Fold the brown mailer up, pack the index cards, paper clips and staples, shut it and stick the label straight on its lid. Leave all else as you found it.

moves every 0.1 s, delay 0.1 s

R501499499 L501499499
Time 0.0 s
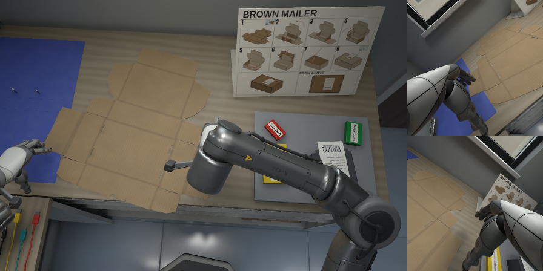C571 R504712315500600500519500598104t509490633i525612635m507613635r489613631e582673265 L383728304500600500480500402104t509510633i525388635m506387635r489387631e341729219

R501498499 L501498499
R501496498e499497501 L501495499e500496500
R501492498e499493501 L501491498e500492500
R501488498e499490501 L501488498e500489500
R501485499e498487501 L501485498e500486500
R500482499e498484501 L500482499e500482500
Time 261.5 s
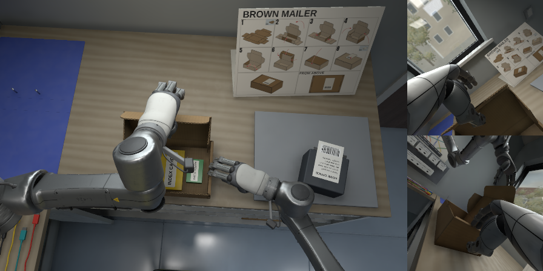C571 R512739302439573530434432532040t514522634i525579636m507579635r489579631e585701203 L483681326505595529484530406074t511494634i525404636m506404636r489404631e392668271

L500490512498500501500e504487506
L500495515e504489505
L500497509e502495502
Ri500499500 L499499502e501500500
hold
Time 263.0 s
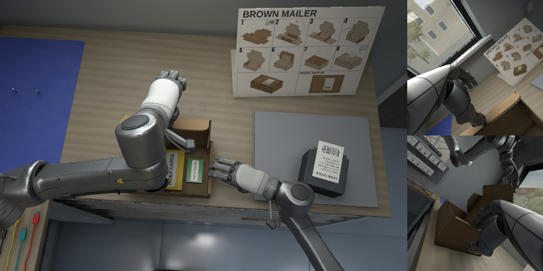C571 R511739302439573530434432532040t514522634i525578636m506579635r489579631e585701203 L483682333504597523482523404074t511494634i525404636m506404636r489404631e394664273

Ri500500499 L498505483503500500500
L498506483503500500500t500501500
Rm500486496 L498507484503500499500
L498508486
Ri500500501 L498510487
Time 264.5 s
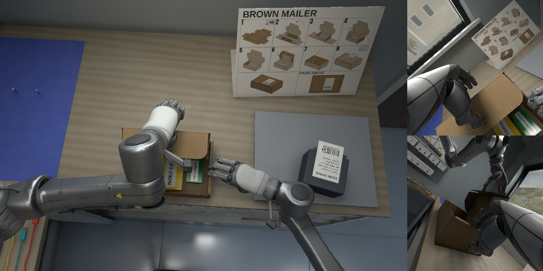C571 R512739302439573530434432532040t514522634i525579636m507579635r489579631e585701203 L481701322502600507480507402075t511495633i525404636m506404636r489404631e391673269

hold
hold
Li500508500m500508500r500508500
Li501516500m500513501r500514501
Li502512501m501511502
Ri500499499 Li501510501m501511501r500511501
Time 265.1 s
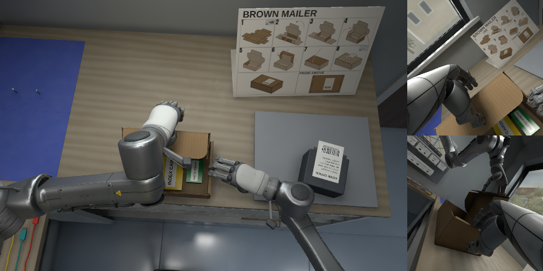C571 R512739302439573530434432532040t514522634i525579636m507579635r489579631e585701203 L481701322502600506480506402068t511495634i525412636m506411636r489411631e391673269

Li500510500m500512500r500512500
Li499512499m499513499r500512500
Li498512499m499513498r500512499
hold
Rm500485496
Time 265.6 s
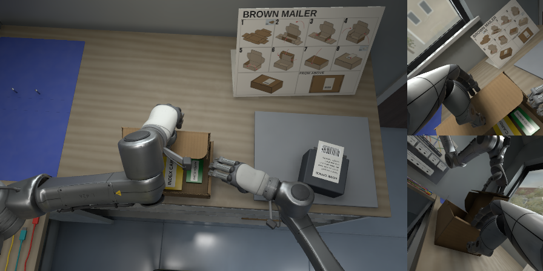C571 R512739302439573530434432532040t514522634i525578635m507579635r489579631e585701203 L481700322502600506480506402049t511495634i526430636m506430636r489430632e391673269

Ri500500501
hold
Rm499485496
hold
R499508499 L499504498502500500500
L499507495504501500500
R500508500 L498508489508501499500
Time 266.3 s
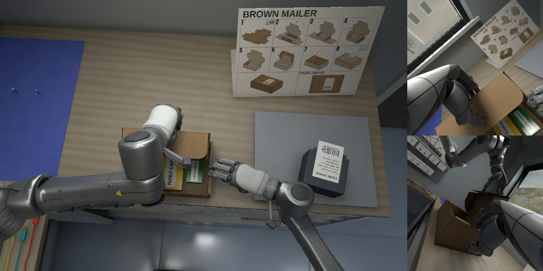C571 R511740302438573530434432531040t514522634i525578636m506579635r489579631e585701204 L481701322502600506480507402045t511495634i525434636m506434635r489434631e391673269

L498509484512500497500
L497511481514500497500
L497512481515500497500
L498513482515500497500e488519485
L498514482515500497500
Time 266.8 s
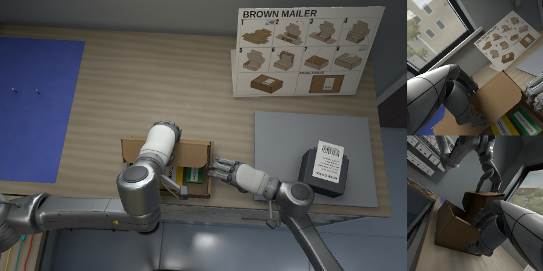C571 R511740302438573530434431531040t514522634i525578636m506579635r489579631e585701204 L480705315505596526481527406045t511495634i525434636m506435635r489434631e387682263

L498514484515501497500
L499515484514501496500i501501499
L499516485513500497500
Ri500501499 L499516486512500497500
L499516487512500497500t500499500i500501500e495513486
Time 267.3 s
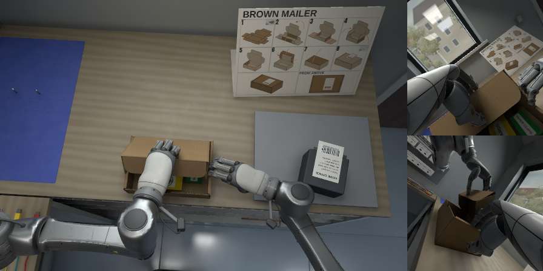C571 R511740302438573530434431531040t514522634i525578636m506579635r489579631e585701204 L479711307510587549482550415045t511496634i525435635m506435635r489434631e382692254

Rm500485497 L499517488511501497500i499501501
L500517489511501497500i498502501
Ri500500501 L499518490511500497500i498502501
Ri500499501 L500518491511500498500
L500518492511500498500i500501499
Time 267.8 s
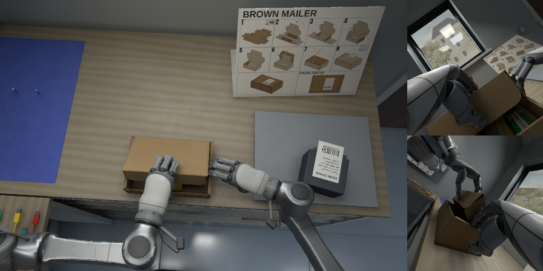C571 R512740302438573530434431531041t514522634i525579635m507579635r489579631e585701204 L479718302513576564485565426046t511497634i524435636m506435635r489434631e380699246

L500518493512501497500i502499499e501508491
L500518493513501497500i503495499e502507493
L500511496
L500504499503500499500i499502499
Rm500484496 Li499504500
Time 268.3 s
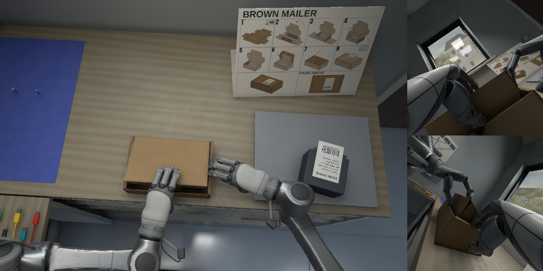C571 R512740302438573530434431531040t514522634i525579636m507579635r489579631e585701204 L479727298516561578487579441048t511497634i526431635m506434635r489434631e381703242

Li499503500
Li500502500m501501500
Rm499484496 L500499499493500501500i499503500m501502501
Ri500500499 L500497496486500502500i499504500
L500497495483501503500
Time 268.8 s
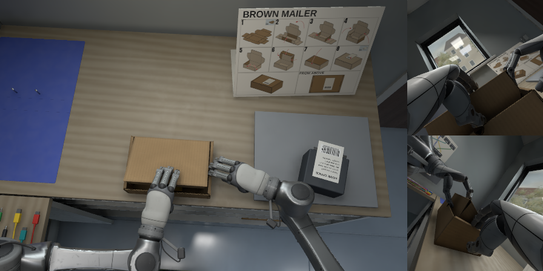C571 R512740302438573530434431531040t514522634i525579636m507579635r489579631e585701204 L479727298515564575487577437047t511496634i525433636m507434636r489434631e381703241

L499497494482501504500e498494506
L499498494482500504500e500493507
L499499493482500504500i500501499m499501498e502495507
Ri500500501 L500501493482500504500i501498499m498500497e504496506
L500504494482500504500i502496499m498500497e505496507
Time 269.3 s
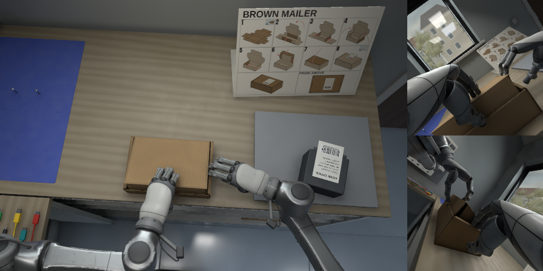C571 R512740302438573530434431531040t514522634i525578635m507579635r489579631e585701204 L478727295511584553483554418045t511495634i525435636m507434637r489434631e380701244

Ri500501501 L500506497482500504500m498502497
L500508498482500504500i500500499m500505498
L500509500482500504500i499503500m501507499
R499508499i500502500 L500510500482500504500i498507500m502507501
L500511500487500503500i497508500m502503502e505495507
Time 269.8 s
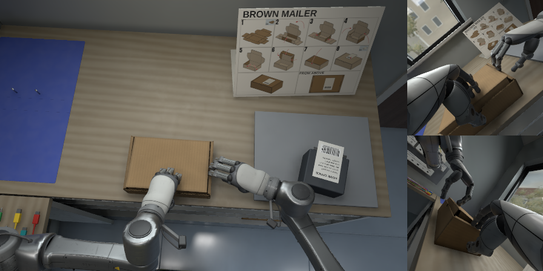C571 R512740302438573530434431531039t514522634i525577635m507578635r489579631e585701204 L478731292505597522480523405046t511495634i526431635m505435633r489434631e383699247

Ri500502500m499485497 L499512500493500501500i497508500m501497502
L499508500497500500500i498506499m500495501
Li500501499
Li503496500
Ri501500500 Li505492500m499498500
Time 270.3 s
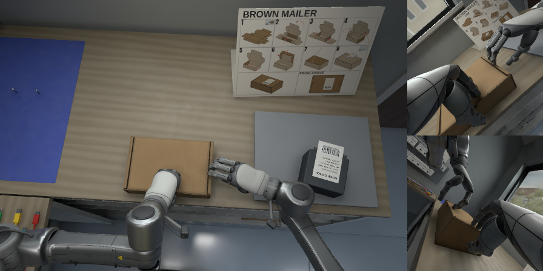C571 R512740302438573530434431531040t514522634i525579635m506578635r489579631e585701204 L479735291502600506479506402041t511495634i523439636m507436635r489434631e385698249

R499506500498501498500t500498500i501502500m500488497r500502500 L498500500i502494500
R502494500498502498500t499495500i501507500m500492498r500506500 L497488500i499500500m500500501
R507481499498505498500t499492500i500509500m500497499r500509500 L494475502501499500500i497505500m501501500
R514475498497511498500t498490500i499510500m500515502r500511500 L482471506503498500500t500501500i498499500m501495500r500494500e487488507
R519480496497516498500t498489500i499509500m500520502r500511500 L467475510506496500500t500499500i500492500m500491500r500491500e474488502
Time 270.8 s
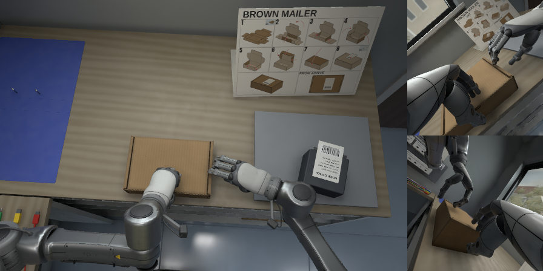C571 R513738303440574531434432534042t513519634i526584635m506570633r489583632e588699202 L478733291502600506479506402044t511495634i525435635m506434635r489434631e384697250

R520485496497518498500t498489500i500510500m500522501r500511500 L455482514508494499500t500497500i501488500m500488500r500488500e464490494
R520488497497518498500t498489500i500510500m500517500r500510500 L450487517509494499500t501496500i501488501m500489500r500489500e460491489
R520489499497519498500t498489500i500510500m500514500r500510500 L449490519509494499500t501496500i501490501m500493500r500493500e460490486
R521489500498519498500t498489500i500510500m500512500r500511500 L450491519509493499500t501496500e462489484
R522489499498518498500t498490499i500509500m500511500r500510500 L450490518510493500500i500497500e463488484
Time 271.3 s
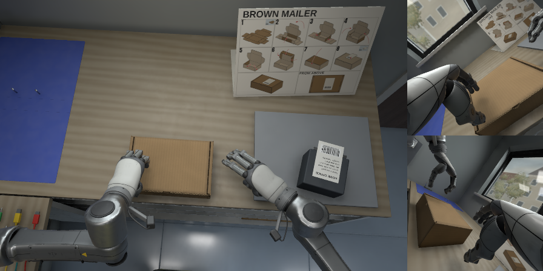C571 R524729302454578542446438556081t511502634i525600636m506599635r489600632e598692191 L458722299502598518488518402054t512492634i525424635m507421635r489420631e366691246

R521490498498518498500m500508500r500507500 L450490517510493500500t500497500e464488482
R520489498498519498500i500503499 L450490518509493499500t500497500e466488481
R520489499497519498500 L453491517508494499500t500497500e470488482
R521489500497518498500t500499500 L470495510506496500500t500497500
R523489500497518497500 L489498503t500497500
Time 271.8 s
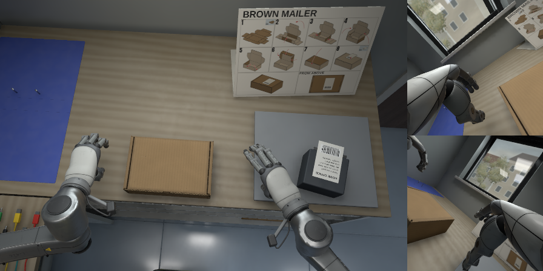C571 R537724302473582551467442575104t509491633i525610636m506613636r489613632e606682187 L431716310500594534500534406052t512487634i525419636m507419635r489418631e347685237

R529489500495517496500e514469510 Lt500497500
R535489501494514495500e515462512 Lt501497500
R538492501492505492500 Lt501497500
R537494501491495491500 Lt500497500
R531497501491488493500 Lt500497500
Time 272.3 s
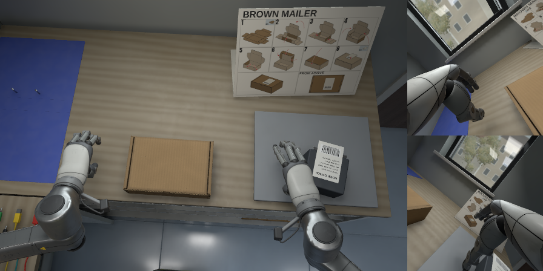C571 R555718303494588547485453587104t509490633i525607636m506613636r489613632e614664190 L426716312499593538502538407048t513483634i525419636m507419635r489418631e345684235

R523500500492484494500
R518501500494483495500
R516501500494483496500
R516501500493483496500
R516501501494482496500
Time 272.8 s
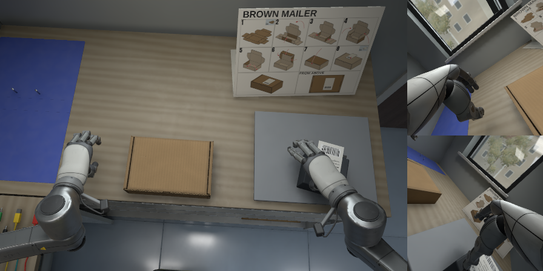C571 R568719303494594533457468584104t509490633i525607636m506613636r489613632e618645194 L426716312499593538502538407045t514480634i525419636m507419635r489418631e345684235

R516502501494482496500
R516502500493483496500
R516501500493483496500
R515502500493483495500
R514502501493483495500
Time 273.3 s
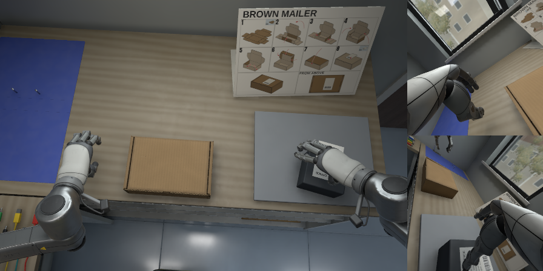C571 R576721304492597521432479570104t509490633i525607636m506613636r489613632e616634205 L426716312499593538502538407045t514480634i525419636m507419635r489418631e345684235

R514502501493483495500
R514503501493483496500
R514503501493482496500
R514503501493482495500
R513502501494484495500
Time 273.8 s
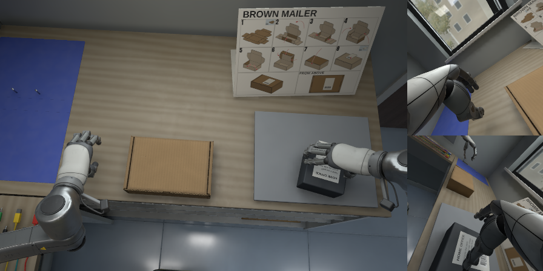C571 R585722304495600507412492546104t509490633i525607636m506613636r489613632e611633217 L426716312499593538502538407045t514480634i525419636m507419635r489418631e345684235

R507501500496490497500
hold
hold
hold
hold
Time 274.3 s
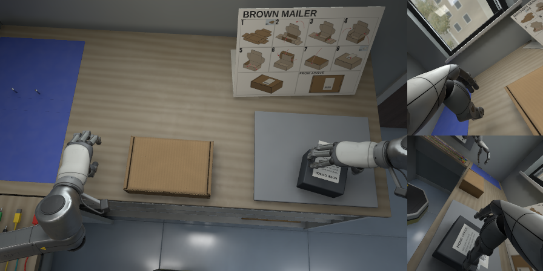C571 R590723304499600500404499529104t509490633i525607636m506613636r489613632e608635224 L426716312499593538502538407045t514480634i525419636m507419635r489418631e345684235

hold
hold
R498499499
L499499499
hold
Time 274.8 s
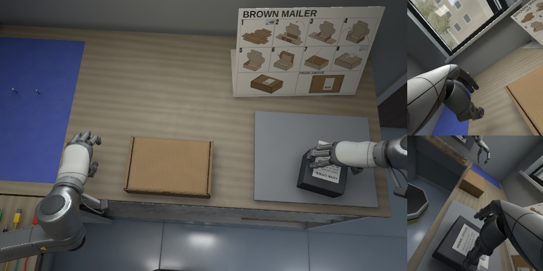C571 R590724304499600500404500529104t509490633i525607636m506613636r489613632e608635224 L426716312499593538502538407045t514480634i525419636m507419635r489418631e345684235

hold
Rt500499500i500507498
Rt499492497i500515494m500506497r500503498
Rt498482491i500525486m500516490r500509495
Rt497476485i500524483m500524482r500518488
Rt498480486i500520482m500522481r500525481
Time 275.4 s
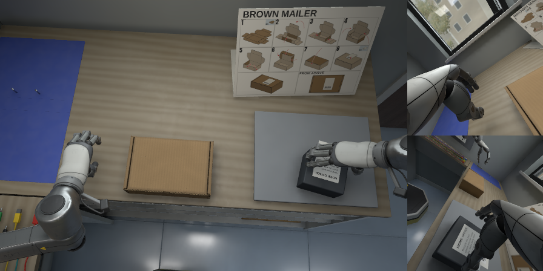C571 R590724304499600500404500529104t508482630i525622631m506620632r489616630e608635224 L426716312499593538502538407045t514480634i525419636m507419635r489418631e345684235

Ri500511488r500517485
Ri500506493m500507494
Rt500497496r500505495
Rm500501499
Rt500499499
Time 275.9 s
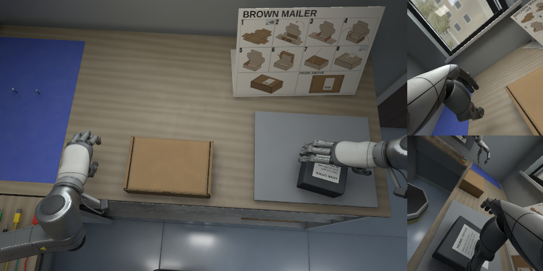C571 R590724304499600500404500529104t506461616i525642612m506643613r489640611e608635224 L426716312499593538502538407045t514480634i525419636m507419635r489418631e345684235

R499505499t500502501i500497504m500496504r500496504
R499516499t501506504i500493507m500492508r500492508
R499523499t501508507i500490509m500490509r500489510
R499522499t500505504i500494505m500495504r500495504
R499517499t500503504i500495505m500495504r500496503
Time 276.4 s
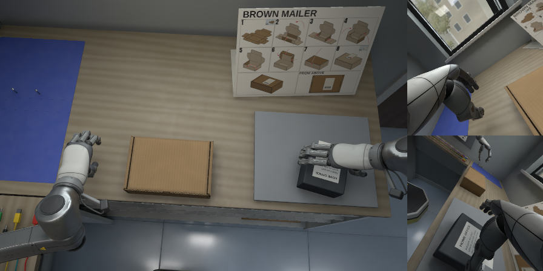C571 R590730304499600500404499529104t506466619i525636619m506635620r489635616e606639226 L426716312499593538502538407045t514480634i525419636m507419635r489418631e345684235

R498513498t500503504i500499501m500500501
R499510498t500506503i500497501m500498500
R499510499t500500501i500499501m500499501
R499508499t500501500i500498502
Rt499506503i500495503m500498502
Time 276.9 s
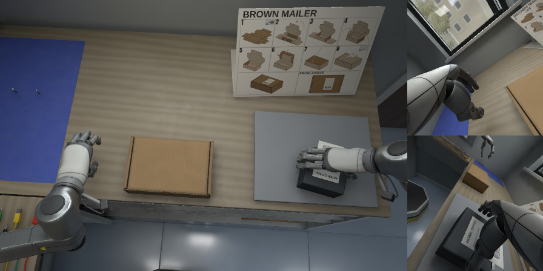C571 R590738304499600500404499529104t507472625i525631622m506631622r489631619e605645227 L426716312499593538502538407045t514480634i525419636m507419635r489418631e345684235

Rt500498499i501500500m500500501
Ri500502499
hold
Rm500500499
hold
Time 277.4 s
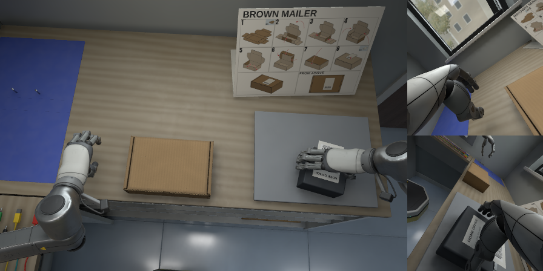C571 R590739304499600500404500529104t507473626i525631623m506631624r489631619e605646227 L426716312499593538502538407045t514480634i525419636m507419635r489418631e345684235

R499498498
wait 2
R499498499
hold
Rt500499499i500497502m500498501r500499501
Rt501503500i500493504m500495504r500495504
Rt501508502i500490506m500492506r500492506
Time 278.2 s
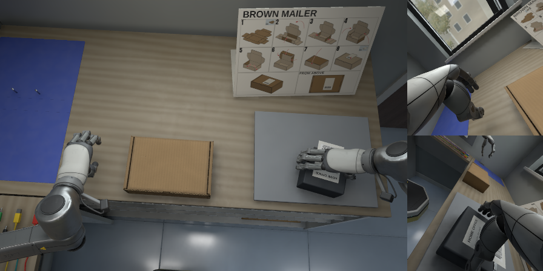C571 R590739304499600500404500529104t507472625i525630624m506631623r489631619e605645227 L426716312499593538502538407045t514480634i525419636m507419635r489418631e345684235

Rt501511504i500490507m500490507r500490507
Rt501510505i500490507m500489507r500490507
Rt501510505i500490506m500489506r500489506
Rt500501501i500497501m501500500r500494503
Rt499509502i500489503m500500498
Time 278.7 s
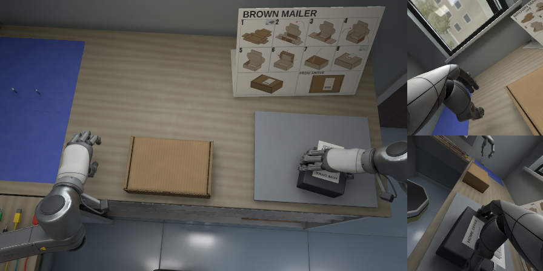C571 R590738304499600500404499529104t508481629i525621631m506617633r489617630e605645227 L426716312499593538502538407045t514480634i525419636m507419635r489418631e345684235

Rt499524505i499483504m500497499r500497501
Rt500534505i499479504m500491500r500494501
R500499499t499532505m500492501
R500497499t500534504i499477507m500488503r500493502
R499496499500501499500t500534503i499477507r500494502
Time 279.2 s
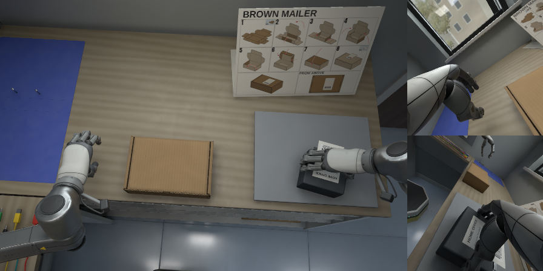C571 R590738304499600500404499529104t508485630i525616632m507616632r489616630e605645227 L426716312499593538502538407045t514480634i525419636m507419635r489418631e345684235

R499496499500507500500t499533503i499475507r500493502
R499496499500515499500t499532503i498471507r500492502
R498496500500519498500t499531503r499491502
R498496500501521499500t499531503
R499497501501522499500t500531503m498486502
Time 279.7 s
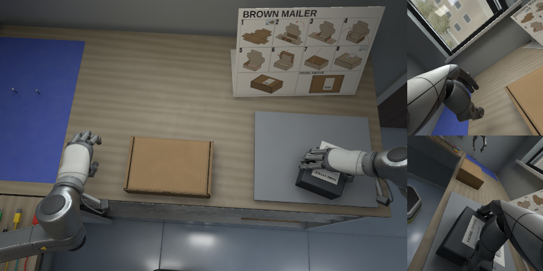C571 R590738304499600499410500544104t508486631i527620632m508617633r491618630e607643223 L427716312499593538502538407045t514480634i525419636m507419635r489418631e345684235

R500497501500522499500t500531503
R500497501500521499500t500531503
R500497500501521499500t500531503
R500497500501522498500t500531503
R500497499500522499500t501531503r498490502
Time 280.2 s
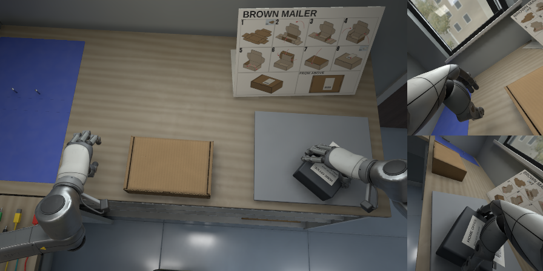C571 R590738305499600500431499572104t508486631i527620632m508617633r491617630e611640217 L426716312499593538502538407045t514480634i525419636m507419635r489418631e345684235

R499497499500521499500t501531503
R500496500500521499500t501531503i496471507
R500496501500521499500t501531503r499491502
R501496501499521498500t501531503
R499496500499521499500t501531503
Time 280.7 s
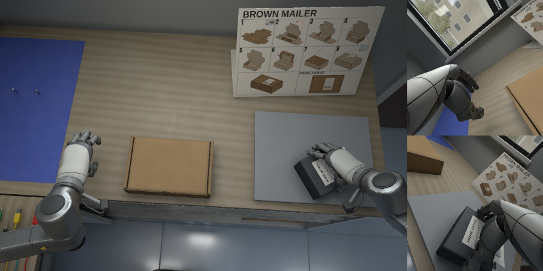C571 R590738305499600501461499592104t508486631i526620632m508617633r490617630e613635214 L426716312499593538502538407045t514480634i525419636m507419635r489418631e345684235

R499497499500521499500t501531503i496471507
R499497499499521499500t501531503
R498497499499520499500t501531503
R498497500500520499500t502530503
R499497500499520499500t502530503r499490502
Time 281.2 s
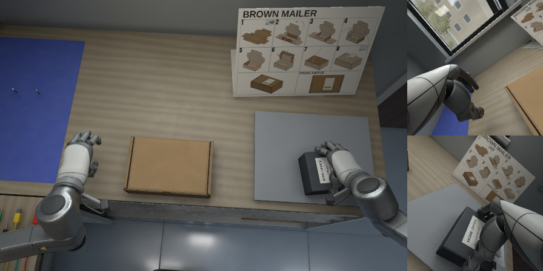C571 R590738305499600501496499600104t508486631i526620632m507617633r490617630e610627219 L427716312499593538502538407045t514480634i525419636m507419635r489418631e345684235

R499497500499520499500t502530503
R499497499499521498500t502530503e492495514
R499496499499521499500t502530503e496501507
R498496499499520499500t502530503e497505506
R498497499499520499500t502530503e493503512
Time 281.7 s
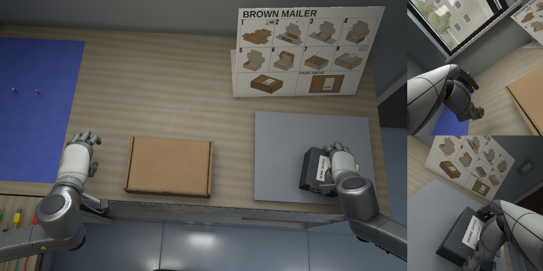C571 R590738306499600501528500596104t508486631i526620632m507617633r489617630e608624224 L426716313499593538502538407045t514480634i525419636m507419635r489418631e345684235

R498497499499520499500t502530503
R498496499499521499500t502530503i496471507
R498496500499521499500t502530503
R498497500499520500500t502530503r500490502
R499497499499518500500t501529503
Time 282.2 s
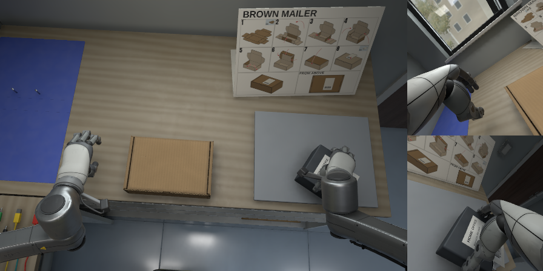C571 R590738306500600501562499578104t508486631i525620632m507617633r489617630e605626229 L426716313499593538502538407045t514480634i525419636m507419635r489418631e345684235

R499499499499512500500t501529503
R499501499t501529503
Rt501529503
Rt501529503r500490503
R499501499499503500500t501529503
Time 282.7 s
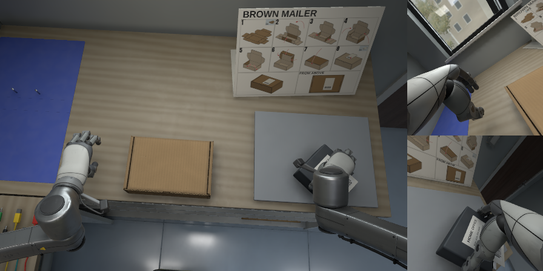C571 R590738306500600501574499568104t508486631i526620632m507617633r490617629e603627231 L426716312499593538502538407045t514480634i525419636m507419635r489418631e345684235

Rt501529503
Rt501529503r500488503
Rt501521503i497478506m499490501r500491502
Rt500507502i499493503m500497501r500497501
Rt500499500i500501500m500501500r500501500
hold
Rt500500499i499499500m500501499r500501499
Ri499500500r500501499
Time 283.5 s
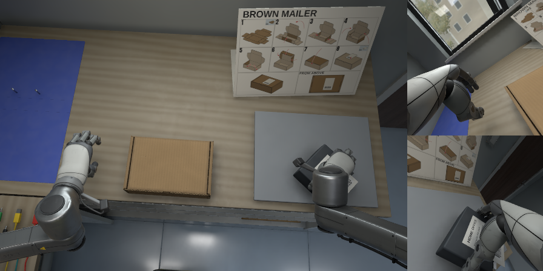C571 R590738306500600501574499567104t508482630i526623631m508619633r490619630e603627232 L426716312499593538502538407045t514480634i525419636m507419635r489418631e345684235

Rt500499498i499502498m500503497r500503497
Rt499495497i499508494m499506496r500507495
Rt499490496i498509491m499509494r499508494
Rt499493498i498508490m499506496r499506495
Ri499506493
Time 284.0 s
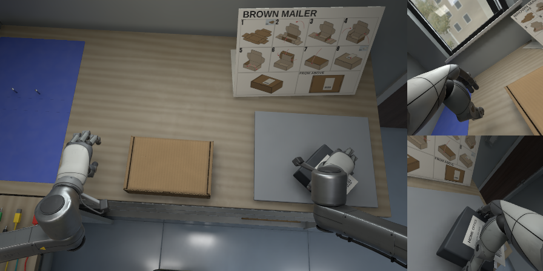C571 R589738306500600500575499566104t507478626i525629628m507625628r490625624e603627232 L426716312499593538502538407045t514480634i525419636m507419635r489418631e345684235

Ri500498500
R499498499i500496504
R499493499i501495504
R500489499
R500486499i500499501e498490502
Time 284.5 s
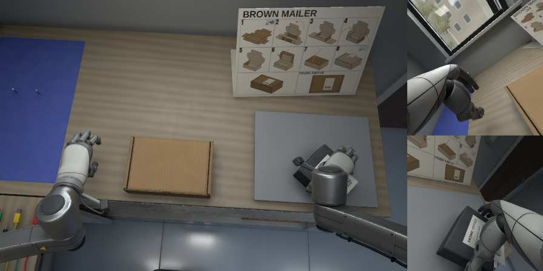C571 R589738306500600500575500566104t507474626i525629625m507628626r489628621e603626232 L426716312499593538502538407045t514480634i525419636m507419635r489418631e345684235

R499483498e500488499
R499470499e502482495
R500461499e504476490
R499470499
hold
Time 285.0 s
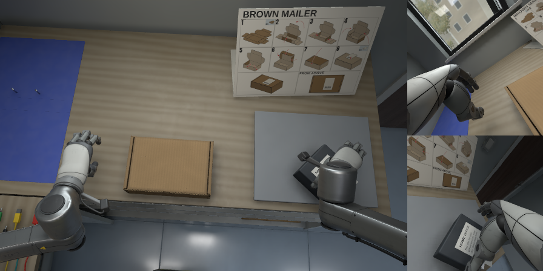C571 R590725306500600501575500566104t507474626i525628626m506628626r489628621e604617228 L426716312499593538502538407045t514480634i525419636m507419635r489418631e345684235

hold
hold
hold
hold
R499479498t501504501i500495503m500496503r500497502
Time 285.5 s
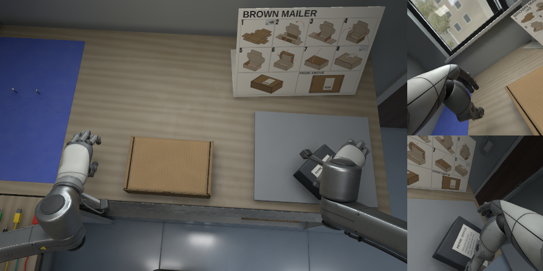C571 R589722306500600500575500566104t507474626i525628626m507628626r489628621e605616228 L426716313499593538502538407045t514480634i525419636m507419635r489418631e345684235

R500459499t501507502i500492505m500492505r500494505
R500451499t501510504i500489507m500490506r500491507e502472487
R499455499t501510505i500489506m500489506r500490507
R498472499t501509505i500489505m500489504r500489505
R499490499t500504502i500489502m500489502r500489503
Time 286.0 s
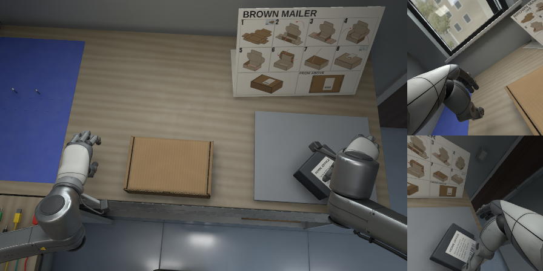C571 R590707306500600501575500566104t508482629i525618632m506619632r489621627e606606221 L426716312499593538502538407045t514480634i525419636m507419635r489418631e345684235

Rt500499499i500490501m500489501r500489501
Rt500498499i500491500m500490500r500489500
Rt500502501i500492500m500490500r500489500
Rt501507502i500491500m500490500r500490500
Rt501510502i500490500m500489500r500490500
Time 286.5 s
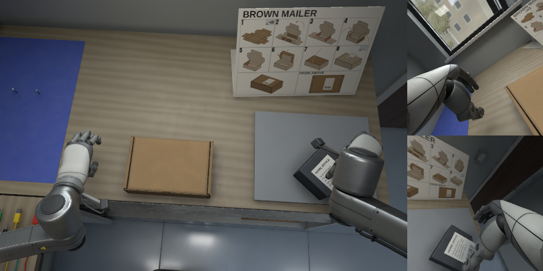C571 R590702306500600500575500566097t508487632i524600635m506600635r489601631e606605221 L426716313499593538502538407045t514480634i525419636m507419635r489418631e345684235

Rt501510501i500489500m500489500r499489500
Rt501509500i500489500m500489500r499489500
Rt501509500i500489500m500489500r500489500
R499499498t502510500i500490500m500495500r500494500
Rt502510500i500495500m500495500r500495500
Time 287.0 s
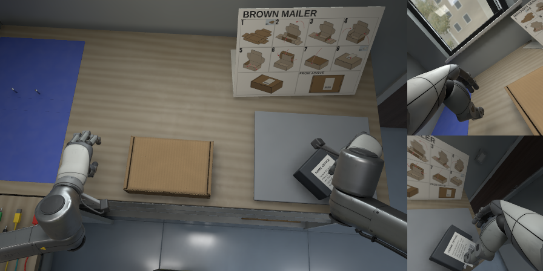C571 R590702306500600500575500566064t511503634i524583635m506582635r488584631e606605221 L426716312499593538502538407045t514480634i525419636m507419635r489418631e345684235

Rt502511500i500497500m500497500r500496500
Rt502511500
Rt502511500
R499500500500499500500t500503500i500499500m500499500
R497503502500497502500t501512498i500492498m500496499
